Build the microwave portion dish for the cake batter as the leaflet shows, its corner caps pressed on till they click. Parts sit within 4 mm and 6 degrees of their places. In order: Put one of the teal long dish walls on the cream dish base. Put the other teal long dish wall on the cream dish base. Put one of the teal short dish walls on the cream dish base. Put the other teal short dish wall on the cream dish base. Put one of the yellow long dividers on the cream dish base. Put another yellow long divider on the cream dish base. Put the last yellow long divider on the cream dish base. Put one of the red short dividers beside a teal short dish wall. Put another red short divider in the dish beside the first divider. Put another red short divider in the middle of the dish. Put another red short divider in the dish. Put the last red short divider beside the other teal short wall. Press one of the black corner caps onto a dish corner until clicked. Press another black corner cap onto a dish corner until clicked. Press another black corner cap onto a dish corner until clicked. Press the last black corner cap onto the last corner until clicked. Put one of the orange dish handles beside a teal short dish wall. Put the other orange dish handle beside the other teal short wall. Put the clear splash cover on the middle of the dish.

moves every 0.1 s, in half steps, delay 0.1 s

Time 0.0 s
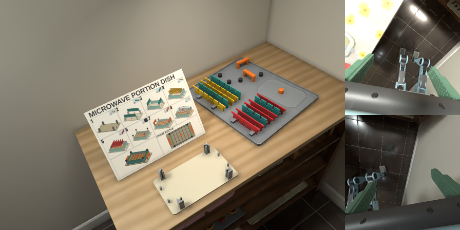C544 R687673402500600500559500581110e637638348 L575668268501600501559499581110e556632195

hold
B501499502
B503496507
B507492513
B511487520
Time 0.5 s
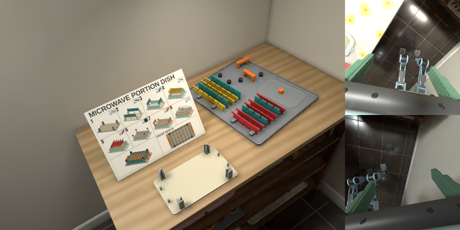C544 R684672403500600500558500582110e635638349 L575668267501600501558499582110e557632195

B515483527
B518480534
B521477539
B524474545
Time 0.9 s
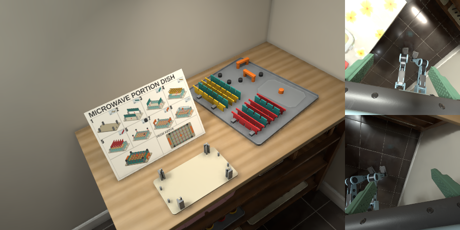C544 R671673413500600500551500586110e627638353 L572668268500600501551499586110e560632194

B526472548
B529469553
B531467556
B532465559
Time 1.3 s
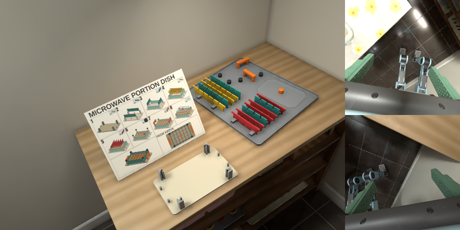C544 R643673426500600500537500593110e611638361 L568668269500600501537499593110e567632193

B533465560
B534465562
B534464563
B534464562
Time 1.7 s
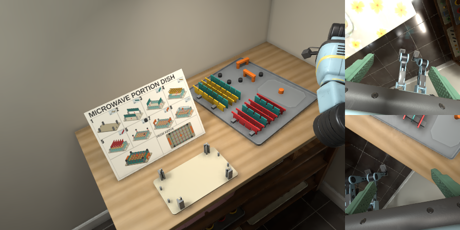C544 R608673437500600500519500598110e588638367 L563668268500600501519499598110e575632194

B534464561
B532466558
B530467556
B529469553
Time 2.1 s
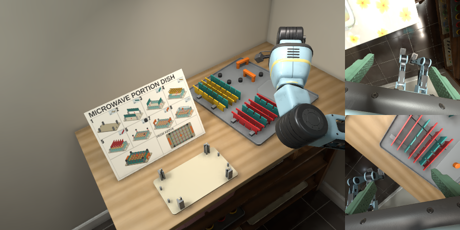C544 R571673442501600500501500600110e564638368 L558668267500600501501499600110e584632196

B527472549
B524474544
B520477539
B517480533
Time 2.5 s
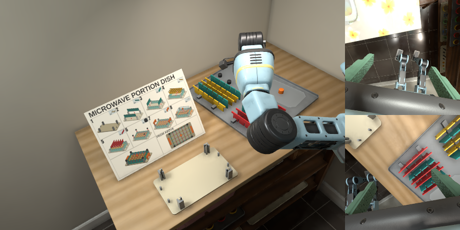C544 R542673440501600500487500599110e545638366 L554668266500600501487499599110e590632199

B514484527
B511488521
B508492514
B504496507
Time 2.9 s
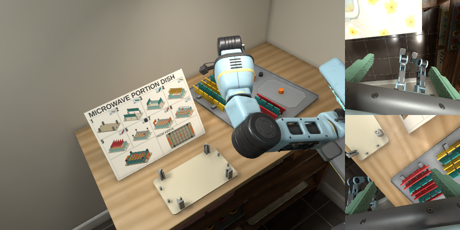C544 R527673437501600500479500598110e535638364 L552668264500600501479499598110e594632201

hold
hold
hold
hold
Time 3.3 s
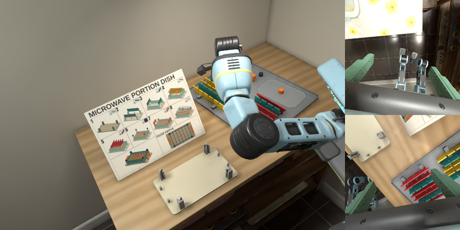C544 R526673437500600500479500598110e533638363 L553668264500600501478499598110e594632202

R498502502500500500460
R501504512500500500460
R504510528500504500460
R509522553500516500460
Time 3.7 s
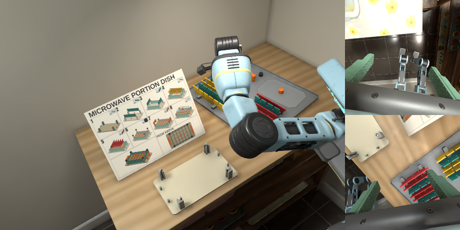C544 R526673439500600500479500598088e533638364 L552668264500600501478499598110e594632202

R511534577500528500460
R512542597500544500460
R513544609500556500462
R516546615502560500500
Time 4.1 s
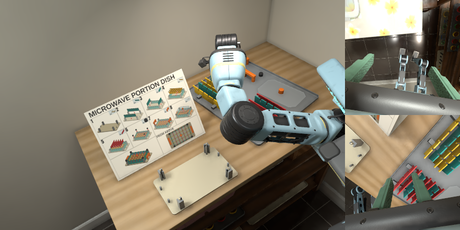C544 R529681456501600499505501600030e528641379 L552668264500600501478499598110e594632202

R516548617502562500500e495524611
R516550617502562502500
R516548617502562502500
R516548617502562500500
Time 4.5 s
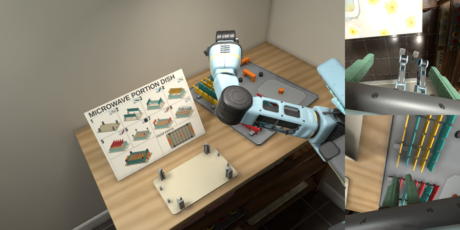C544 R532691481501600500549500587014e527647403 L552668264500600501478499598110e594632201

R516548617502560500500
R515544605502544502500
R511536585500526502500e539514583
R507524560e533504557
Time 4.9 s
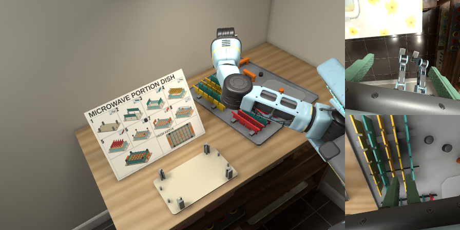C544 R536702507501600499579500562014e536654431 L552668264500600501478499598110e594632202

R503514536
R499504516
R499500506502500500500
hold
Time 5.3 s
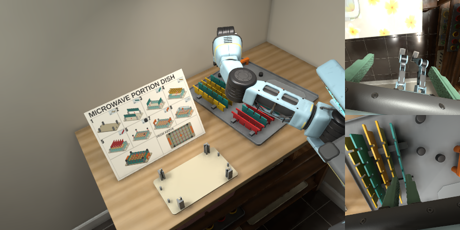C544 R536704512500600499579500561014e539655436 L552668264500600501478499598110e594633202

hold
R498510502
R496520504500502500500
R498534504
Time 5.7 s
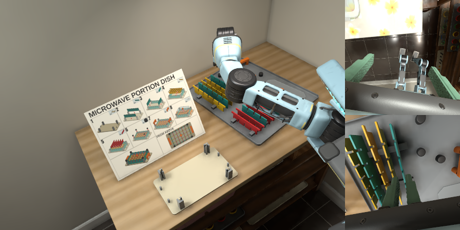C544 R536705512501600500579499561014e538655436 L552668264500600501478499598110e594633202

R500544502
R500550500
R500546500
R500536498
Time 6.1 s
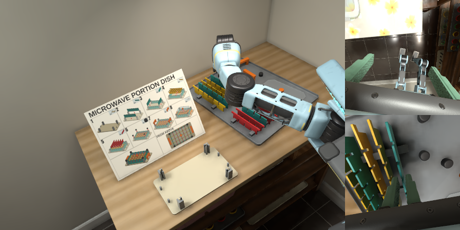C544 R536715513501600500580499560014e538660436 L552668264500600501478499598110e594633202

R500524500
R500512500
R500506500
hold
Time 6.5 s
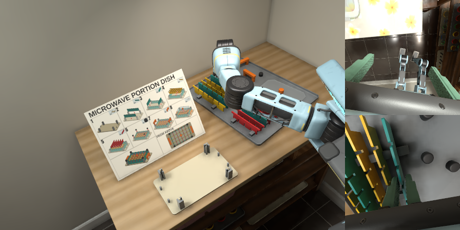C544 R536719513501600500580499560014e537663436 L552668264500600501478499598110e594633202

hold
R500500500500500500486
hold
hold
hold
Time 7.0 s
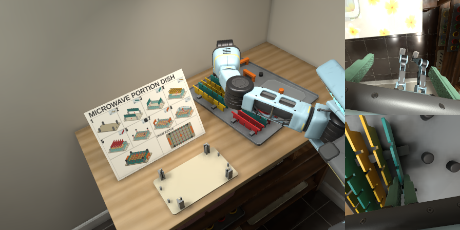C544 R536719513501600500580499560004e537663436 L552668264500600501478499598110e594633202

hold
hold
Re502482502
Re504466502
Re508456501 Le500496500
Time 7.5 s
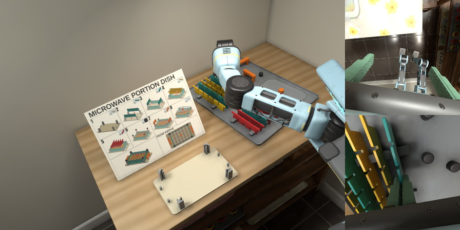C544 R536719513501600500580500560003e538662436 L552668264500600501478499598110e594633202

Re510456505
Re515454507
Re516454505
Re519458508
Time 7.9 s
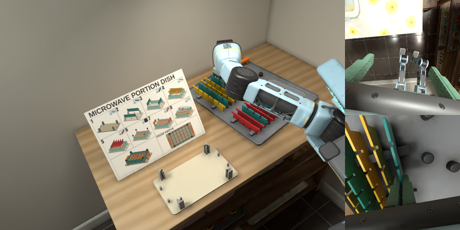C544 R536719513501600500580499560003e541650437 L552668264500600501478499598110e594632202

R502502500e521460510
R502494500e519466508
R500482500
R500456500
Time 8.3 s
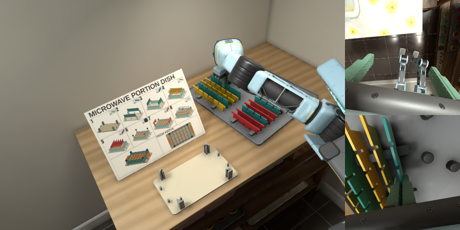C544 R536719512501600500580499561003e544644439 L552668264500600501478499598110e594632202

R502426496e507464489
R505416469500498500500e503440466
R510430427500492500500e490424425
R515452392500480500500e481424397
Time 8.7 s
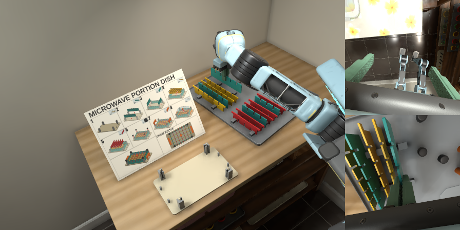C544 R536706510500600500579500561003e545636435 L552668264500600501478499598110e594632202

R518476374500468500500e484432387
R517492372498460498500e493444390
R517500370498454498500e503448389
R513502368498452498500e513452389
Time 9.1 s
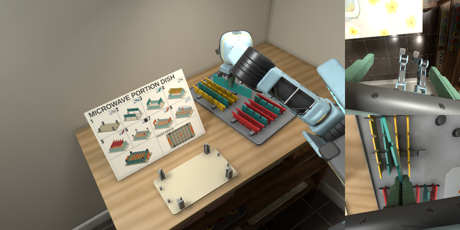C544 R540699485500600501565499576003e542620412 L552668264500600501478499598110e594632202

R505500367500452500500e521458386
R489500368500452500500e523468386
R471500372498454498500e525480390
R454502379498454498500e523492396
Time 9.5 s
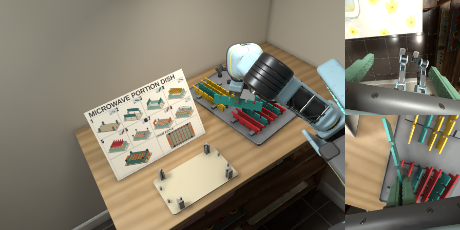C544 R541699457500600501534499594003e546611387 L552668264500600501478499598110e594632202

R436502387498454500500e520502406
R419500398498454500500e516508422
R406500410500452500500e500526434
R395500425500454500500
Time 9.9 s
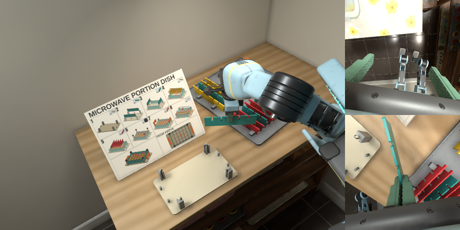C544 R528699432500600501500499600003e551611366 L552668264500600501478499598110e594632202

R386500431498454500500
R384500435498454500500e485522493
R384500437500458502500
R389502443500468502500
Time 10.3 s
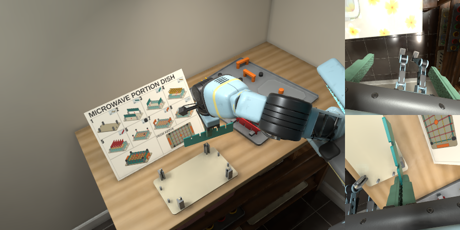C544 R505699417501600500466500594003e548618359 L552668264500600501478499598110e594632202

R401504448498480502500
R425512462498490500500e475528510
R458518479
R483518493500500502500
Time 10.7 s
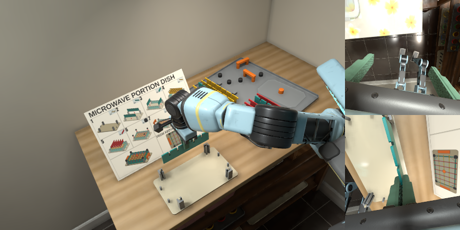C544 R484700406501600500450500587003e542625360 L552668264500600501478499598110e594632202

R494510499
hold
hold
hold
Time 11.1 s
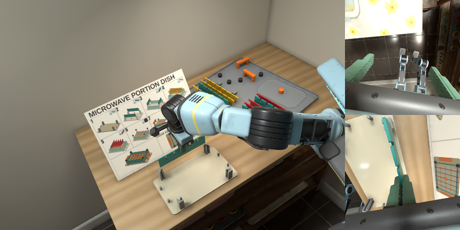C544 R482703405500600500450500587003e541626360 L552668264500600501478499598110e594632202

hold
R504502496
R505506492500498498500
R503512494
R500518500
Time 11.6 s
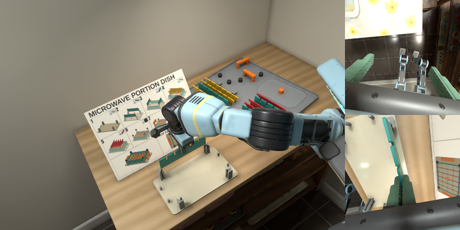C544 R482703404501600500449500586003e541627359 L552668264500600501478499598110e594632202

R500520500
R500520500
R500524500
R500530500
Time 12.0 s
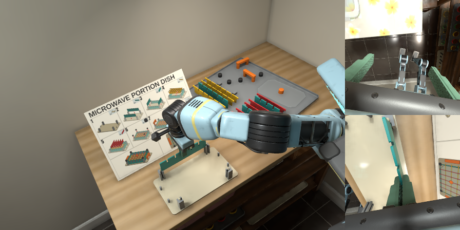C544 R482708404501600500449500586003e540628359 L552668264500600501478499598110e594632202

R500534500
R498534500e493508507
R500530500e493508507
R500526500
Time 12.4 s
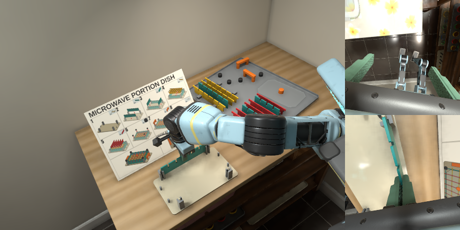C544 R482715404501600500449500586003e538631359 L552668264500600501478499598110e594632202

R500520500
R500512500
hold
hold
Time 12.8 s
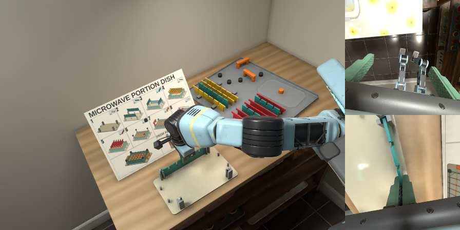C544 R482719404501600500449500586003e537633359 L552668264500600501478499598110e594632202

R500502500500500500510
hold
hold
hold
hold
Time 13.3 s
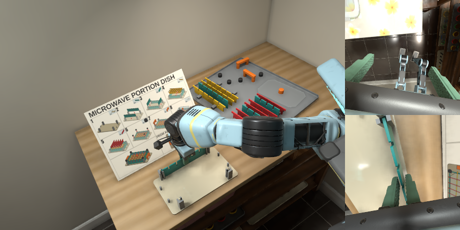C544 R482719404501600500449500586013e537633359 L552668264500600501478499598110e594632202

R500500500
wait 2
R500488500
R502470502
R507446507
R516432521500502500500e519462508
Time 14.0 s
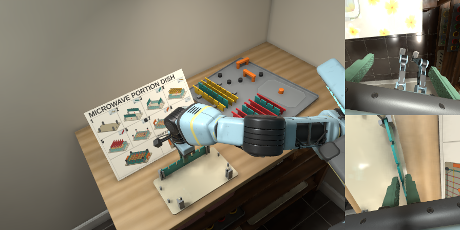C544 R483715404501600500449500586013e538632359 L552668264500600501478499598110e594632202

R539450553500512500500e514462521
R561478585500524500500e505472530
R571494602500538500500e492494529
R571498602500550500500e485504533
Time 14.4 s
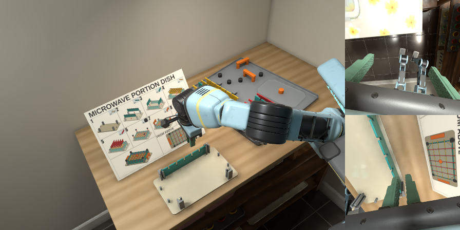C544 R494705421500600500464500593013e540625364 L552668264500600501478499598110e594632202

R575500602500558500500e484502546
R575502602500558500500e484502552
R573502604500558498500e474520554
R569502607500558498500e475522562
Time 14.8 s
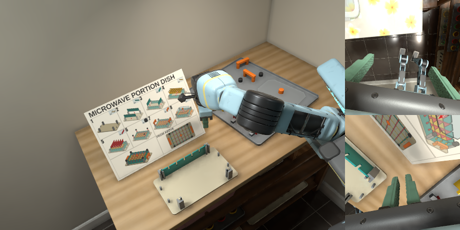C544 R508706440500600500502500600013e538625372 L552668264500600501478499598110e594632202

R561500607500558500500
R557500610500558500500
R548500616502558500500
R532502620502556500500e495526605
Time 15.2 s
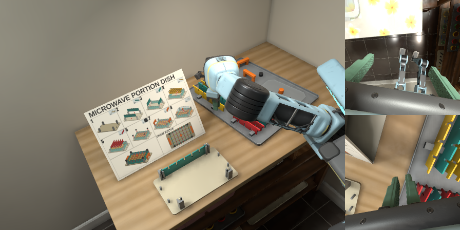C544 R521705464500600499545501589013e533629389 L552668264500600501478499598110e594633202

R508502622500556500500e501532612
R490502619500552500500e507542612
R479508608502536500500e513546601
R475514588502520500500e518542589
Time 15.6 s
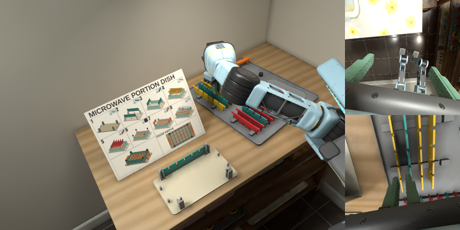C544 R522706490501600499576500565013e533636413 L552668264500600501478499598110e594632202

R480520552
R490524521
R494516504
hold
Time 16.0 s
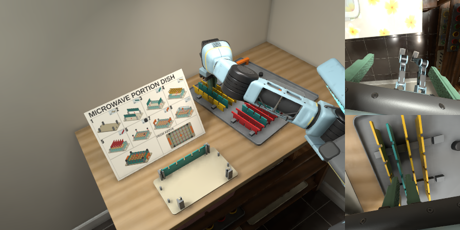C544 R520710500501600500580500561013e536644426 L552668264500600501478499598110e594632202

hold
hold
R498510498
R498522496
R500532496
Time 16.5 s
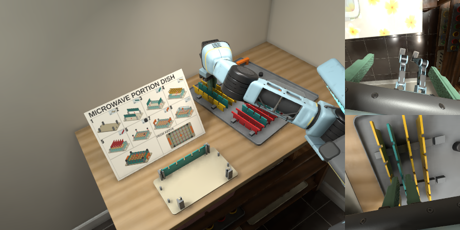C544 R519711500500600500579500561013e535644426 L552668264500600501478499598110e594632202

R500534498
R500528500
R500518502
R500510500
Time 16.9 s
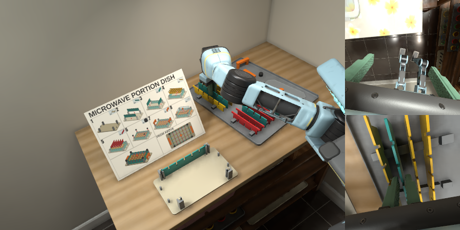C544 R519718499500600500579500561013e534648426 L552668264500600501478499598110e594632202

R500506500
hold
R500500500
R500498500500500500486
